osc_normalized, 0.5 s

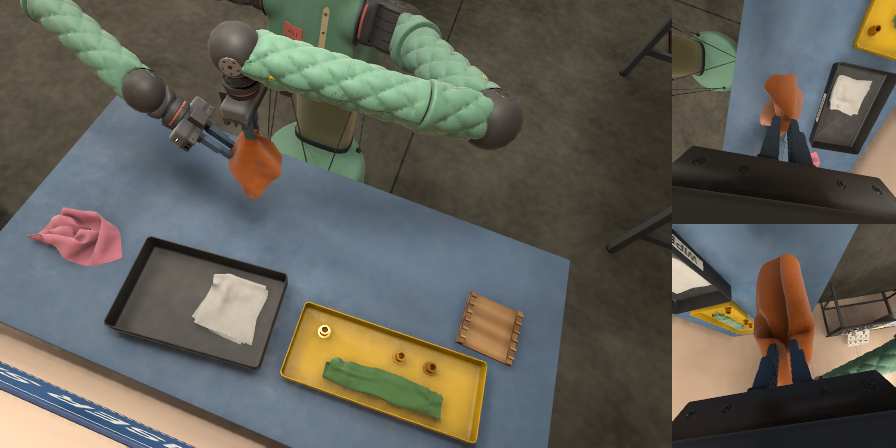R 656 6 275, -4 83 -55, -100 -8 -4, 16. L 653 70 371, -1 4 -100, 100 7 -1, 11. Base. Camera 1150 373 1089, -45 -8 -89, -35 93 9

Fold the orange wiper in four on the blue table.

[0.000, -0.002, -0.002, -0.005, -0.002, 0.000, 0.15, 0.000, 0.000, 0.000, 0.000, 0.000, 0.000, 0.89, 0.000, 0.000, 0.000]
